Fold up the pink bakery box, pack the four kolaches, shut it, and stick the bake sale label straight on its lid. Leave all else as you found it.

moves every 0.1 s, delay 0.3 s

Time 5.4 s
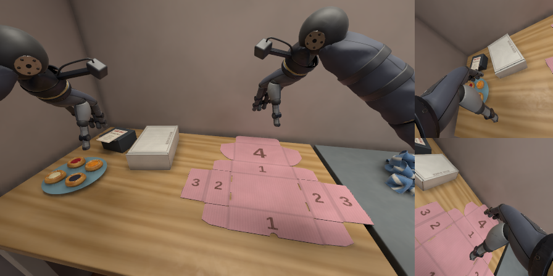C531 R544546362500600500480500598096t515488623i521606624m504606625r487607622l472604602e608542305 L427553347500600500520500402096t515512623i521394624m504394625r487393622l472396602e383544272 E488530

hold
R500498500 L500498500
R500495500e500495500 L500495500e500495500
R500490500e500490500 L500490500e500490500
R500485499e501484500 L500485499e500485500
R500480499e501480500 L500481499e500480500
R500476500e500477500 L500476500e500476500
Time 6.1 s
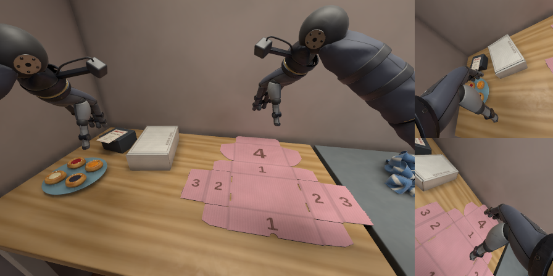C531 R544545362500600500480500598096t515488623i521606624m504606625r487607622l472604602e607542305 L427553347500600500520500402096t515512623i521394624m504394625r487393622l472396602e383544272 E488530

R500473500e499476500 L500473500e501475501
R500473500e498475501 L500472500e502475501
R500476500e499477500 L500476500e501477500
R500480500e500480500 L500480500e500480500
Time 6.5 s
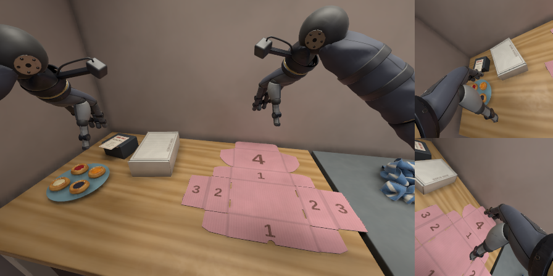C530 R544545362500600500480500598096t515488623i521606624m504606625r487607622l472604602e607543305 L427553347500600500520500402096t515512623i521394624m504394625r487393622l472396602e383545272 E488530

R500480500e500480500 L500481500e500481500
R500480500e500481500 L500481500e500481500
R500481499e500481500 L500481499e500481500
R500481499e501481500 L500481499e499481500
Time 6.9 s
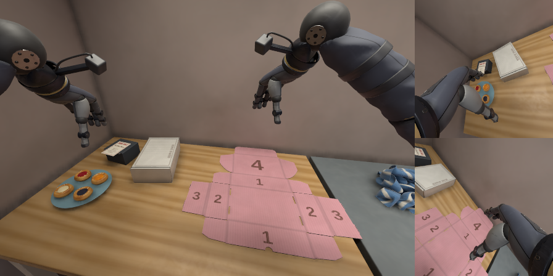C530 R544544362500600500480500598096t515488623i521606624m504606625r487607622l472604602e607541305 L427552347500600500520500402096t515512623i521394624m504394625r487393622l472396602e383543273 E488530

R500480500e501479500 L500479500e499479500
R500477500e500477500 L500477500e500477500
R500476500e500477500 L500477500e500477500
R500477500e500478500 L500478500e500478500
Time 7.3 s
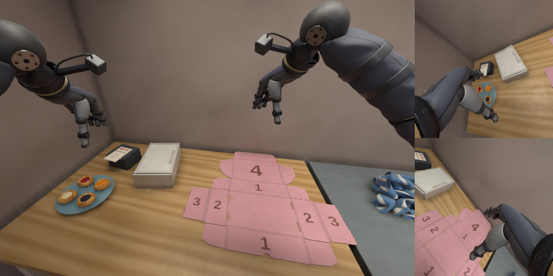C531 R544544362500600500480500598096t515488623i521606624m504606625r487607622l472604602e607542305 L427552347500600500520500402096t515512623i521394624m504394625r487393622l472396602e383545273 E488530

R500479500e500479500 L500479500e500478500
R500480500e500479500 L500479500e500479500
R500479500e500479500 L500478499e500479500
R500478499e500479500 L500479499e500479500
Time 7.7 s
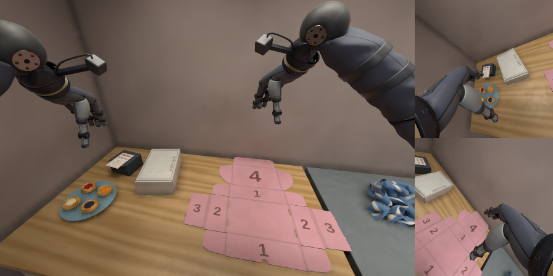C530 R544544362500600500480500598096t515488623i521606624m504606625r487607622l472604602e607541305 L427552347500600500520500402096t515512623i521394624m504394625r487393622l472396602e383544273 E488530

R500478499e500479500 L500479500e500479500
R500480500e500479500 L500479500e500479500
R500480500e501479500 L500480500e500479500
R500482500e502480499 L500482500e499480499
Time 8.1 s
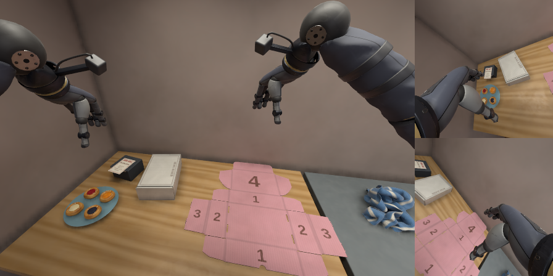C531 R544544362500600500480500598096t515488623i521606624m504606625r487607622l472604602e607542305 L427552347500600500520500402096t515512623i521394624m504394625r487393622l472396602e383545273 E488530

R500486500e502483499 L500486500e498483499
R500492500e501490499 L500492499e498489499
R500496500 L500497500e500496500
hold
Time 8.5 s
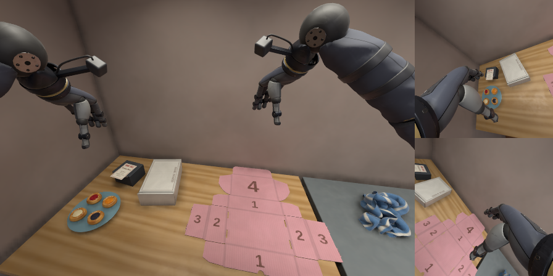C531 R544545362500600500480500598096t515488623i521606624m504606625r487607622l472604602e607541305 L427552347500600500520500402096t515512623i521394624m504394625r487393622l472396602e383544272 E488530

R500499500
hold
hold
hold
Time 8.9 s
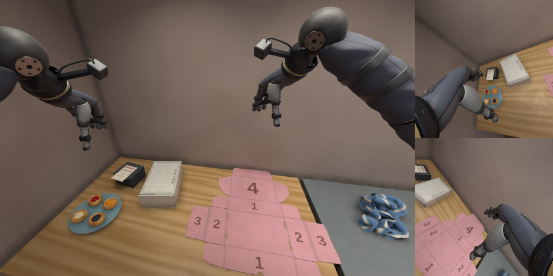C530 R544546362500600500480500598096t515488623i521606624m504606625r487607622l472604602e608542305 L427554347500600500520500402096t515512623i521394624m504394625r487393622l472396602e383544272 E488530

B499500494
B497500484
B495500472
R503499499 B493500461
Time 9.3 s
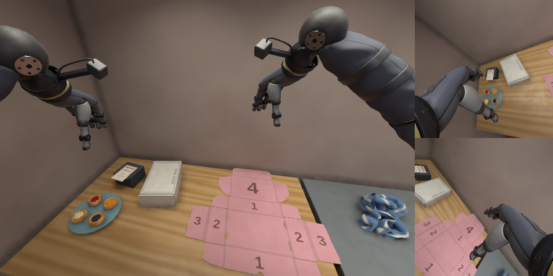C530 R544546362500600500480500598096t515488623i521606624m504606625r487607622l472604602e608542305 L427553347500600500520500402096t515512623i521394624m504394625r487393622l472396602e383544272 E488530

L503498499 B491500450
R503499499 B490501441
R502500499 L502499500 B488501434
R501500499 B487501430
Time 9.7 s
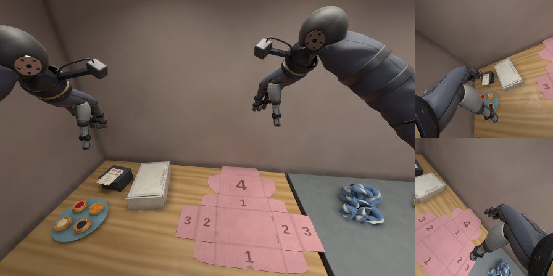C531 R544546362500600500480500598096t515488623i521606624m504606625r487607622l472604602e608542304 L427554347500600500520500402096t515512623i521394624m504394625r487393622l472396602e383544272 E488530

B486501426
B486501422
R500499499 B486501420
B486501421
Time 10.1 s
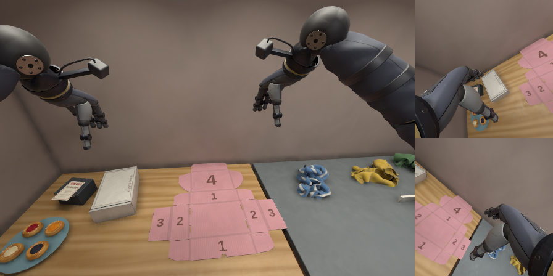C531 R545546362500600500480500598096t515488623i521606624m504606625r487607622l472604602e605542308 L428553347500600500520500402096t515512623i521394624m504394625r487393622l472396602e382544270 E488530

B486501424
B487501428
B488501434
B489501441
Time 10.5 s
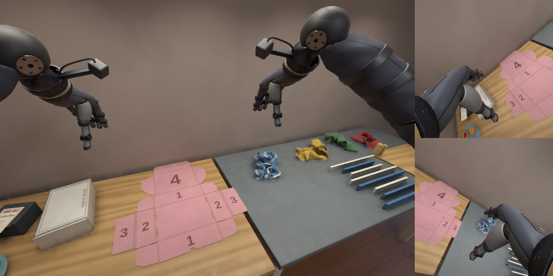C531 R545546362500600500480500598096t515488623i521606624m504606625r487607622l472604602e608542304 L428553347500600500520500402096t515512623i521394624m504394625r487393622l472396602e383544272 E488530

B491501450
B493501460
R498500500 L498500500 B495500471
B496500481
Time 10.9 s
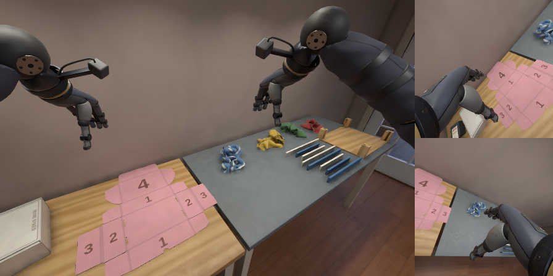C530 R545546362500600500480500598096t515488623i521606624m504606625r487607622l472604602e606542307 L428553347500600500520500402096t515512623i521394624m504394625r487393622l472396602e382544271 E488530

R497500501 B499500493
L498500499 B505500506
R498500501 B515501522
R497501503 L497502502 B525501538
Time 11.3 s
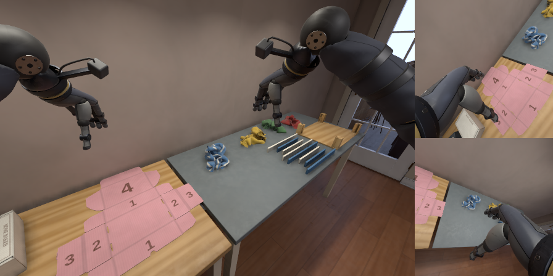C531 R545546362500600500480500598096t515488623i521606624m504606625r487607622l472604602e607542305 L428553347500600500520500402096t515512623i521394624m504394625r487393622l472396602e383544272 E488530

R495502505 L495503504 B534502549
B541502558
B546503566
R498499500 B548503571
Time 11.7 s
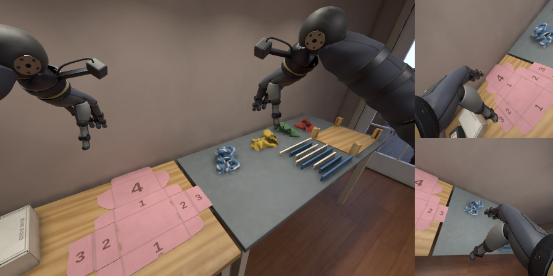C530 R544545362500600500480500598096t515488623i521606624m504606625r487607622l472604602e609542302 L427553347500600500520500402096t515512623i521394624m504394625r487393622l472396602e384544274 E488530

L499500498 B548503571
L498500498 B545503566
B540503559
R501499498 B533502549
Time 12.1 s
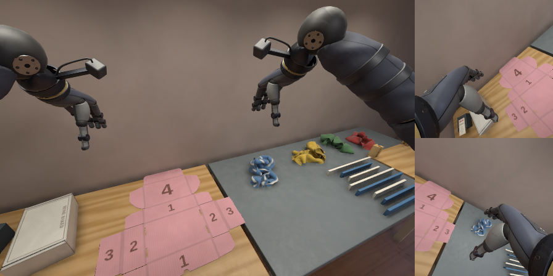C531 R544546362500600500480500598096t515488623i521606624m504606625r487607622l472604602e610542299 L427553347500600500520500402096t515512623i521394624m504394625r487393622l472396602e384544272 E488530

L502498497 B524501534
L503498497 B514501520
R505498495 L505497497
hold
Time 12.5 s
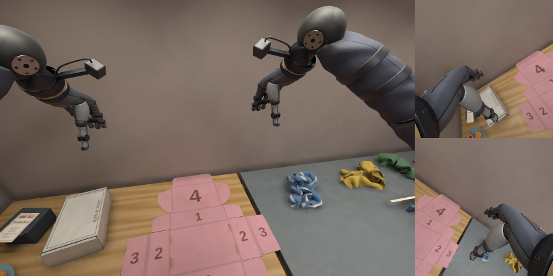C531 R544546362500600499480501598096t515488623i521606624m504606625r487607622l472604602e609542301 L427554347500600500520499402096t515512623i521394624m504394625r487393622l472396602e384544271 E488530

hold
hold
R498501502
hold
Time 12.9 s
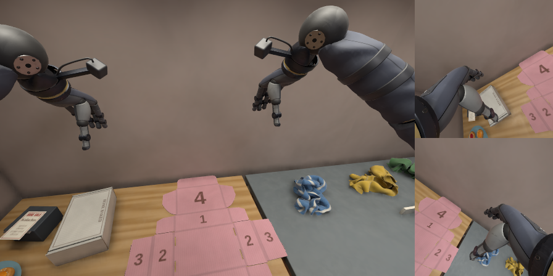C530 R544545362500600500480500598096t515488623i521606624m504606625r487607622l472604602e607542305 L427553347500600500520500402096t515512623i521394624m504394625r487393622l472396602e383544272 E488530

hold
hold
B500500500
hold
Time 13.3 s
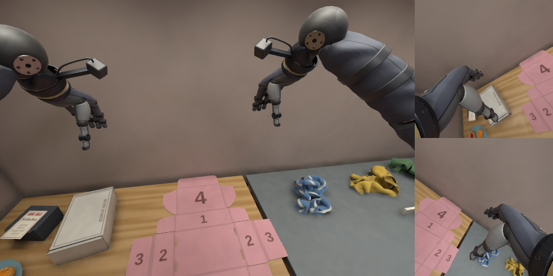C531 R544546362500600500480500598096t515488623i521606624m504606625r487607622l472604602e608542304 L427553347500600500520500402096t515512623i521394624m504394625r487393622l472396602e383544272 E488530

R497501500499499501500
R495503499498498502500
R494504497497498504500
R492505495496497506500
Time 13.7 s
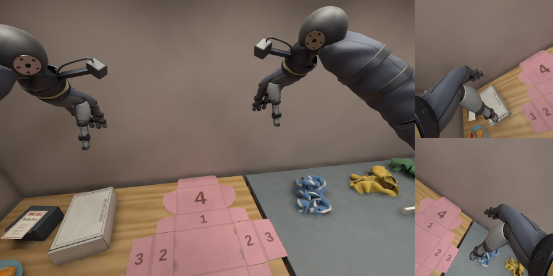C530 R544546362500600500480500598096t515488623i521606624m504606625r487607622l472604602e608542305 L427553347500600500520500402096t515512623i521394624m504394625r487393622l472396602e383544272 E488530

R489505494494496507500
R486506493493496509500
R484507491491495510500
R483508489490495511500
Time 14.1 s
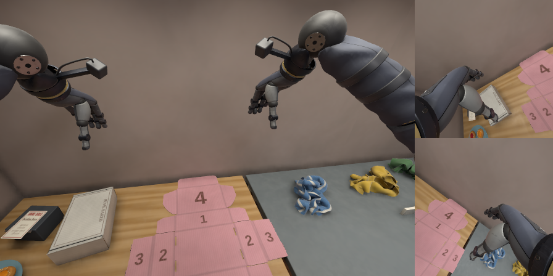C530 R541547360493600495476504597096t515488623i521606624m504606625r487607622l472604602e608543305 L427553347500600500520500402096t515512623i521394624m504394625r487393622l472396602e383544272 E488530

R481508486488495513500
R480507483486495515500
R480507481484495516500
R479506479482495516500
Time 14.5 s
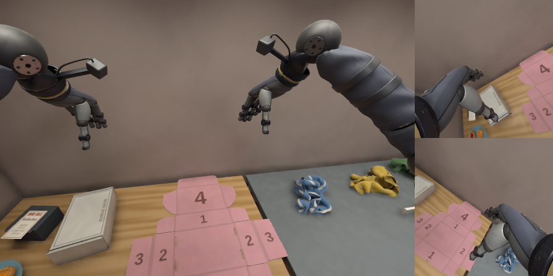C531 R534550356481597482469511594096t515488623i521606624m504606625r487607622l472604602e607546306 L427553347500600500520500402096t515512623i521394624m504394625r487393622l472396602e383544272 E488530

R479505476480496516500e499518503
R480502474477496517500e500522502
R482499473474496518500e499522502
R485495473472496518500
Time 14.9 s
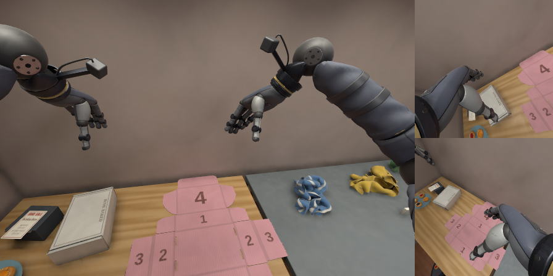C531 R523553346460580456456526586096t515488623i521606624m504606625r487607622l472604602e608552307 L427553347500600500520500402096t515512623i521394624m504394625r487393622l472396602e383544272 E488530

R489490473470497518500
R492485475468497518500
R496482479466496517500
R501478483464496517500e500527496
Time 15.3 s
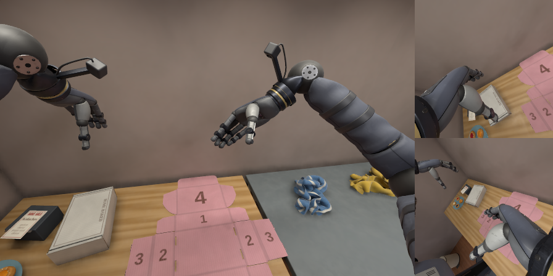C531 R515550333447545428443543570096t515488623i521606624m504606625r487607622l472604602e608561307 L427553347500600500520500402096t515512623i521394624m504394625r487393622l472396602e383544272 E488530

R507475489462496517500
R512473495461495517500
R518472501459494517500
R523473508458493517500
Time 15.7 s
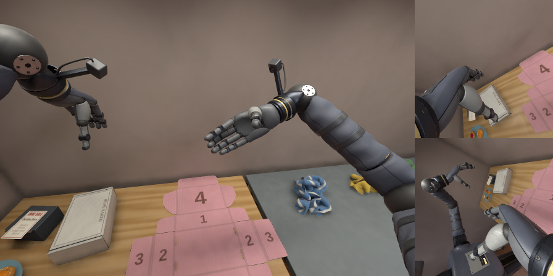C531 R514540324446489417427555540096t515488623i521606624m504606625r487607622l472604602e609571306 L427553347500600500520500402096t515512623i521394624m504394625r487393622l472396602e383544272 E488530

R529476516457491517500
R534481524457490517500e503527486
R538487531456489517500e503527484
R541493537456487518500
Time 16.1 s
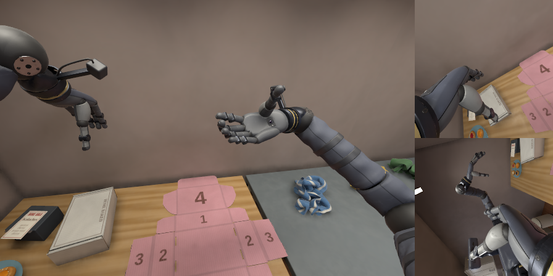C531 R523526327463431438412547500096t515488623i521606624m504606625r487607622l472604602e610582301 L427553347500600500520500402096t515512623i521394624m504394625r487393622l472396602e383544272 E488530

R542502547453487518500
R532515559449490514500e503523481
R511526562451496506500e500519486
R493532557459501498500e498513493
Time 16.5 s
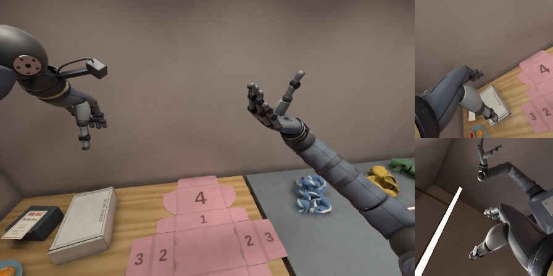C531 R539520340488402483407517468096t515488623i521606624m504606625r487607622l472604602e612592295 L427553347500600500520500402096t515512623i521394624m504394625r487393622l472396602e383544272 E488530

R484534550465503492500e496508498
R484537545467505491500e496507499
R488540540468507491500e496506499
R492543536469507492500e496506500
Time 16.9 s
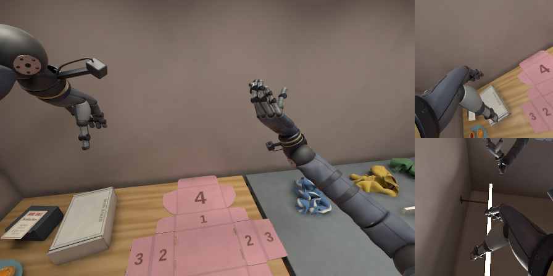C531 R545531371498416555409479464096t515488623i521606624m504606625r487607622l472604602e612599289 L427553347500600500520500402096t515512623i521394624m504394625r487393622l472396602e383544272 E488530

R497546532470508493500
R502548528470510494500
R505549523470511495500
R509548518471511496500e497504500
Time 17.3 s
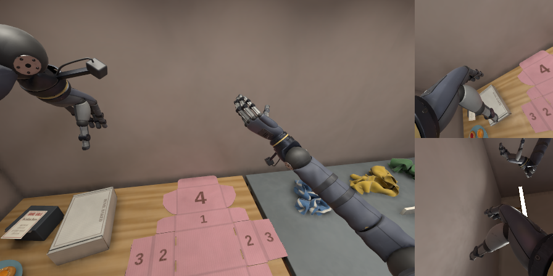C530 R541550389497450587404477483096t515488623i521606624m504606625r487607622l472604602e611602289 L427553347500600500520500402096t515512623i521394624m504394625r487393622l472396602e383544272 E488530

R513549513472512497500e499501500
R517551511472513497500e497502501
R520556509471513498500e494504502
R521563509469512498500e492504505
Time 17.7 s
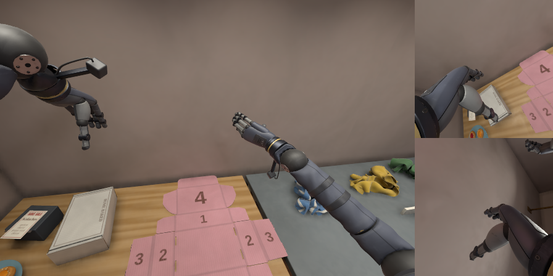C531 R545573399510492599402482508096t515488623i521606624m504606625r487607622l472604602e609605289 L427553347500600500520500402096t515512623i521394624m504394625r487393622l472396602e383544272 E488530

R519571506465509497500e490503508
R514574501463505498500e488501511
R507569494464500499500e488500512
R502560487467496500500e489499512
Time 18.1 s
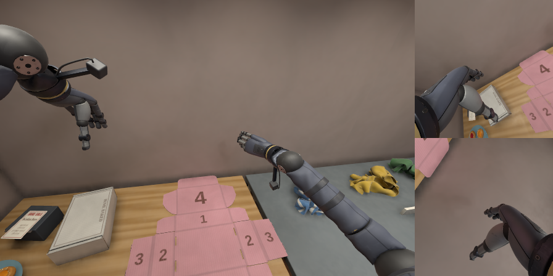C530 R554600403528534590405494531096t515488623i521606624m504606625r487607622l472604602e606606290 L427553347500600500520500402096t515512623i521394624m504394625r487393622l472396602e383544272 E488530

R497550482470494502500e489498511
R494542479472493503500e489498510
R492534477474491504500
R491527477477490505500
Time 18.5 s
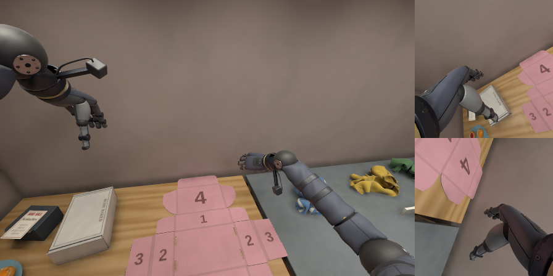C531 R557630398527574562405512528096t515488623i521606624m504606625r487607622l472604602e602607294 L427553347500600500520500402096t515512623i521394624m504394625r487393622l472396602e383544272 E488530

R489520477479490507500
R489514478482491507500
R490510479484491507500e494496507
R491506481486491507500e495495507
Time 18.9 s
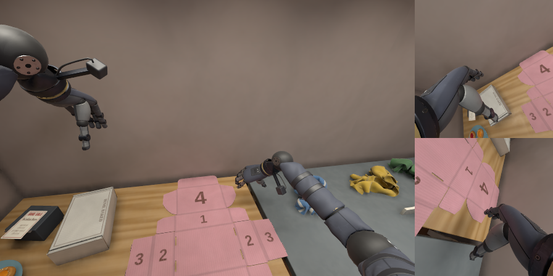C531 R553644388517591537402513513096t515488623i521606624m504606625r487607622l472604602e597606298 L427553347500600500520500402096t515512623i521394624m504394625r487393622l472396602e383544272 E488530

R493503484488492507500e494497506
R493502486490493507500e494499505
R494500489492494506500e495498504
R495499490493495505500e496498504
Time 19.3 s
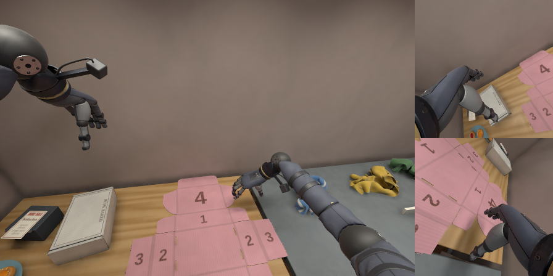C531 R547649378501599513400502495096t515488623i521606624m504606625r487607622l472604602e594605301 L427553347500600500520500402096t515512623i521394624m504394625r487393622l472396602e383544272 E488530

R496499492495496504500
R497499495497497503500
R498499497498498502500
hold
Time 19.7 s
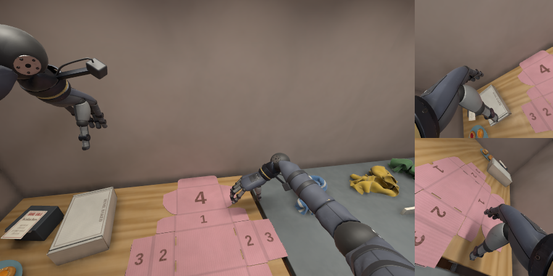C531 R545649373493600502401493487096t515488623i521606624m504606625r487607622l472604602e592604303 L427553347500600500520500402096t515512623i521394624m504394625r487393622l472396602e383544272 E488530

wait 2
Lm500501500
Li498500500m500515500r500508501l500501501
Li496500500m500547485r500538496l502520507
Li495500500m501555465r502563471l505552498
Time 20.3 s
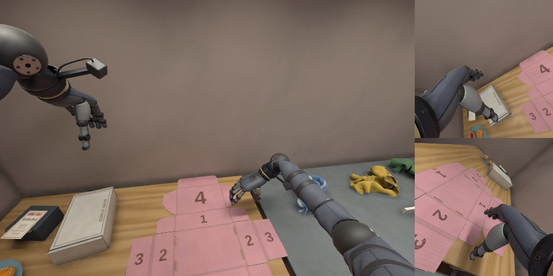C531 R544649371490599499402490484096t515488623i521606624m504606625r487607622l472604602e591604304 L427553347500600500520500402096t515512623i521394624m504394625r487393622l472396602e383544272 E488530

Lm502541453r502553450l507562471
Li498500500m502517465r502526452l505541452
Lr501504473
Lm501501495l500500483
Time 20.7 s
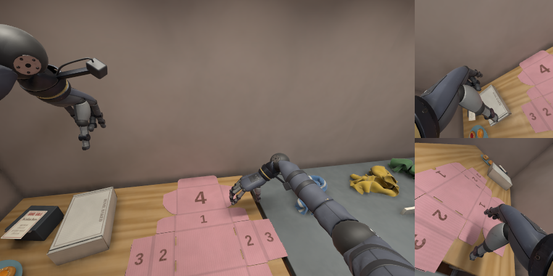C531 R544649371490599499402490484096t515488623i521606624m504606625r487607622l472604602e591604304 L427553347500600500520500402076t515512623i517395624m505447601r488448605l475435607e383544272 E488530

Ll500499496
Rm500499500 Lm500500499r500500499l501500498
Ri498500500m500485500r500492501l500499501 Ll501499499
Ri496500500m500453485r500462496l502480507
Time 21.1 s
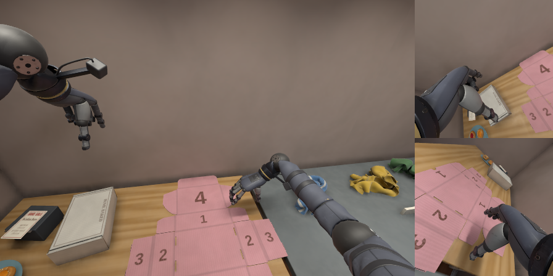C531 R544649371490599499402490484096t515488623i521606624m504606625r487607622l472604602e591604304 L427553347500600500520500402072t515512623i515395624m507456575r490460567l478462561e383544272 E488530

Ri495500500m501445465r502437471l505448498
Rm502459453r502447450l507438471
Ri498500500m502483465r502474452l505459452
Rr501496473
Rm501499495l500500483
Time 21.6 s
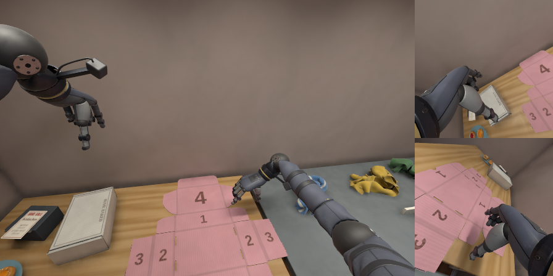C531 R544649371490599499402490484080t515488623i517606624m504561610r487565615l474579609e591604304 L427553347500600500520500402072t515512623i515394624m506456574r490460566l479461560e383544272 E488530

Rr500500497l500501496
Rt500508501i500492501r500500499l501501498 L501503500500501500500t500492502i500508502
R500501500t500512501i500489501 L502507500500503500500t500488501i500511501
R500502500t500513501i500487501 L503514501500507500500t500488501i500512501
